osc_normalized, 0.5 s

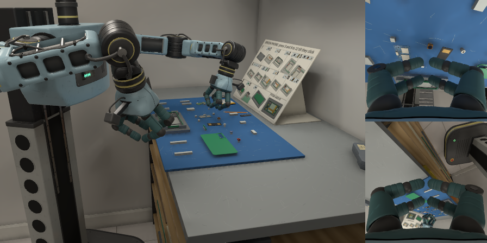R 418 -320 139, 7 33 -94, -98 19 0, 4, tips 19 -10 109, 19 10 109, -19 9 109, -19 -10 109. L 483 189 49, -28 -19 -94, 56 -83 0, 7, tips 19 12 109, 19 -12 109, -19 -12 109, -19 12 109. Base. Camera 651 -918 401, -23 91 -33, 97 24 -1

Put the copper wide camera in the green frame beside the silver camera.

[0.000, 0.000, 0.000, 0.000, 0.000, 0.000, 0.93, 0.000, 0.000, 0.000, 0.000, 0.000, 0.000, 0.000, 0.000, 0.000, 0.000, 0.000, 0.000, 0.004, -0.015, -0.095, -0.002, -0.009, -0.180, 0.87, 0.000, 0.000, 0.000, 0.000, 0.000, 0.000, 0.000, 0.000, 0.000, 0.000, 0.000, 0.000, 0.000, 0.000, 0.000]
